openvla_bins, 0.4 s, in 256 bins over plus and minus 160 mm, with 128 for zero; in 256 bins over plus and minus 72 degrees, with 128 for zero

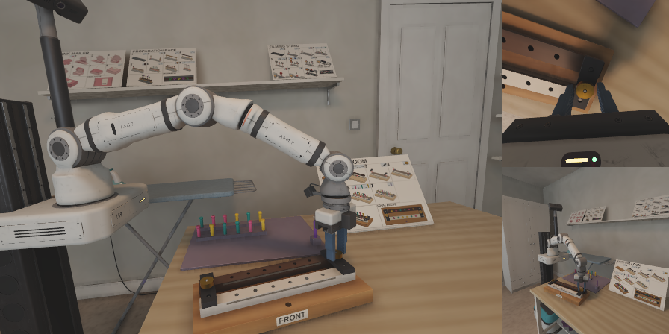R 221 218 587, 7 99 15, 80 -14 59, 38. Base. Camera 406, -6 -99 -15

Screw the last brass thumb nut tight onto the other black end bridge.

128 127 128 128 127 128 0 128 128 128
